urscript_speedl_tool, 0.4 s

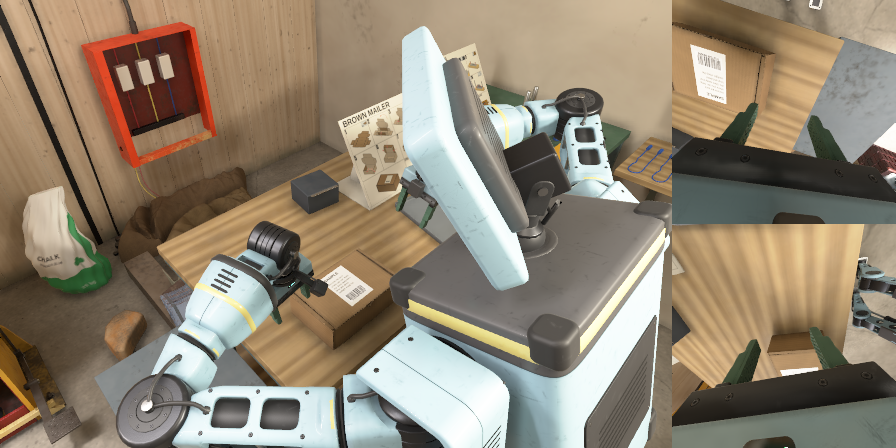R 188 738 926, -23 97 -2, 69 15 -71, 70. L -103 729 618, 5 98 19, -69 18 -70, 70. Base. Camera 1760, -1 64 77, 100 1 0

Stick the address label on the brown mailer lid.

speedl(in_tool([0.000, 0.000, 0.000, 0.00, 0.00, 0.00]), a=5) # right
rq_move(93) # right
speedl(in_tool([0.000, 0.005, -0.003, 0.00, -0.01, 0.00]), a=5) # left
rq_move(92) # left
set_base([0.000, 0.000, 0.000])
